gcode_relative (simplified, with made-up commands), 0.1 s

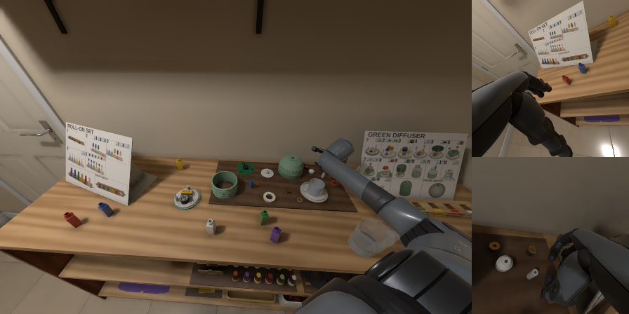R 462 -706 65, 1 -4 -100, 34 -94 4, 11, tips 17 27 107, 26 66 109, 6 44 75, -13 40 66. L 427 427 292, 0 1 -100, -100 0 0, 96, tips 17 13 122, 29 -106 123, 6 -107 125, -18 -107 121. Base. Head -25 38. Camera 128 -38 611, 71 -33 -62, -43 -90 0

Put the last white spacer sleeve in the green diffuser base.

T1 G91 G1 X-0.1 Y-0.2 Z-0.7
